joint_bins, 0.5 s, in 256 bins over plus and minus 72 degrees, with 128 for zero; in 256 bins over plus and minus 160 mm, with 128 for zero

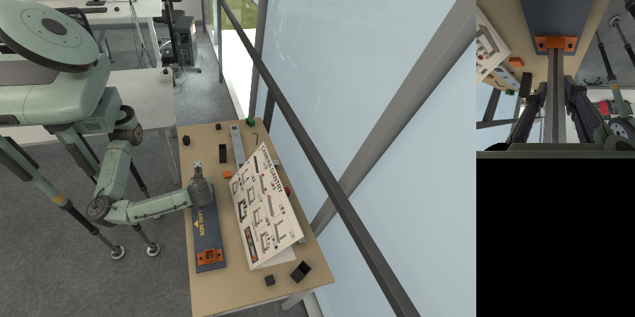R joints 99 82 -72 100 133 -106 -79, 534 -225 143, -4 71 -70, -100 -7 -1, 29. Torso joints 621. Base. Camera 587 -794 939, 12 64 -76, 99 -14 4

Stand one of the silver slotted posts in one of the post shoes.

129 126 126 129 126 129 127 44 128 128 128 128
